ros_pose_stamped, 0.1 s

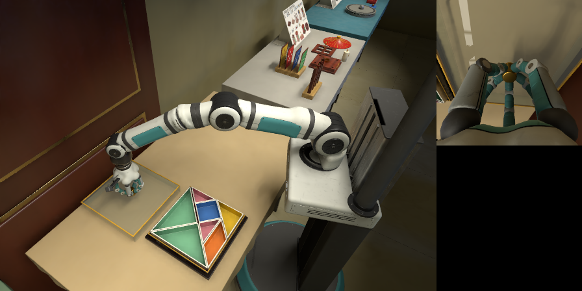R 768 136 849, 0 0 -100, 43 -90 0, 21, tips 0 -18 145, 18 -6 146, 11 15 146, -11 15 146, -17 -6 146. Base. Camera 285 783 1805, 14 -71 -69, -98 -21 2
pose: {position: {x: 0.7680, y: 0.1363, z: 0.8486}, orientation: {x: 0.975, y: 0.223, z: 0.001, w: 0.001}}
gripper: {position: 0.0207}
thumb: {thumb_x: 0.0000, thumb_y: -0.0181, thumb_z: 0.1452}
index: {index_x: 0.0177, index_y: -0.0057, index_z: 0.1460}
middle: {middle_x: 0.0109, middle_y: 0.0152, middle_z: 0.1463}
ring: {ring_x: -0.0108, ring_y: 0.0148, ring_z: 0.1458}
little: {little_x: -0.0170, little_y: -0.0055, little_z: 0.1463}
base: {forward: 0.0000, left: 0.0000, turn_left: 0.000}

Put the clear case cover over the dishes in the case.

pose: {position: {x: 0.7681, y: 0.1370, z: 0.8551}, orientation: {x: 0.975, y: 0.223, z: 0.001, w: 0.001}}
gripper: {position: 0.0062}
thumb: {thumb_x: 0.0000, thumb_y: 0.0051, thumb_z: 0.1290}
index: {index_x: -0.0166, index_y: 0.0061, index_z: 0.1185}
middle: {middle_x: -0.0106, middle_y: -0.0152, middle_z: 0.1177}
ring: {ring_x: 0.0097, ring_y: -0.0136, ring_z: 0.1192}
little: {little_x: 0.0182, little_y: 0.0062, little_z: 0.1176}
base: {forward: 0.0000, left: -0.0002, turn_left: 0.000}
